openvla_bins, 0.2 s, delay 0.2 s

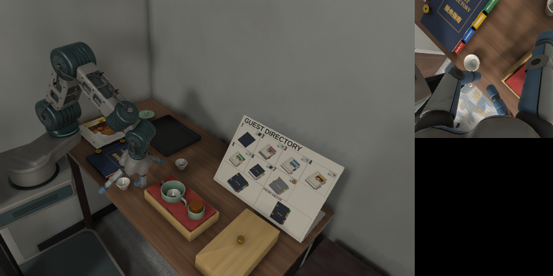R -272 146 1082, -27 60 75, 61 71 -35, 24, tips 0 -21 157, 124 0 138, 0 22 157, -124 0 138. Base. Camera 1651, 7 -81 -59

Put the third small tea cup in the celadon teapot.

126 129 130 130 128 129 38 128 128 128 128 128 128 128 128 128 128 128 128 128 128 128
